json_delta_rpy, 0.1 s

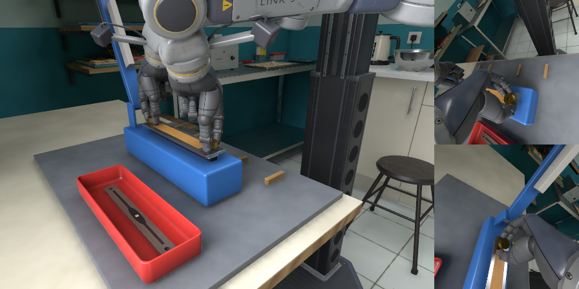R 504 -99 114, -1 1 -100, -24 -97 -1, 25, tips 16 26 124, 24 66 126, 7 67 125, -10 43 56, -22 42 51. L 503 100 114, 0 1 -100, 74 67 1, 25, tips 15 -26 124, 25 -65 125, 6 -66 126, -10 -43 56, -22 -42 51. Base. Camera 773 451 286, -59 -72 -38, -77 64 -1

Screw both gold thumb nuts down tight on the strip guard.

{"right": {"position": {"x": -0.3, "y": 0.3, "z": 0.2}, "rotation": {"roll": 0.1, "pitch": -0.2, "yaw": 11.4}, "grip": 0.30, "ring": {"ring_x": 0.1, "ring_y": -0.3, "ring_z": 1.3}}, "left": {"position": {"x": -0.1, "y": 0.4, "z": 0.2}, "rotation": {"roll": 0.1, "pitch": -0.2, "yaw": 11.4}, "grip": 0.32, "ring": {"ring_x": 0.0, "ring_y": 0.6, "ring_z": 2.6}, "little": {"little_x": -0.2, "little_y": 0.8, "little_z": 2.5}}}
